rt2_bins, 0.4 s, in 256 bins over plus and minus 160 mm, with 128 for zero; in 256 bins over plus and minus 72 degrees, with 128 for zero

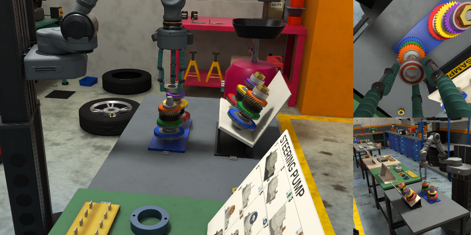R 448 -181 184, 1 -1 -100, 29 96 0, 55. Base. Camera 216 -1430 583, 18 91 -38, 98 -19 2

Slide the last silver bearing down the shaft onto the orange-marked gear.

0 124 132 128 128 128 128 164 128 128 128
